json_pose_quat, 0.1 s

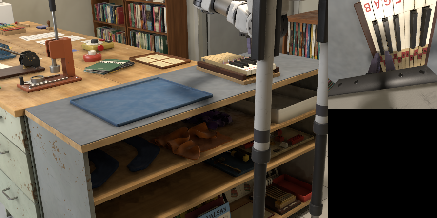R 670 -408 102, 0 0 -100, 11 99 0, 15. Camera -723 1136 573, 76 -56 -34, -61 -79 -5
{"arm": {"position": [0.670, -0.408, 0.102], "rotation": [0.002, -0.055, -0.998, 0.001], "gripper": 0.015}}

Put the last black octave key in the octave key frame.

{"arm": {"position": [0.651, -0.405, 0.146], "rotation": [0.003, -0.055, -0.998, 0.000], "gripper": 0.055}}
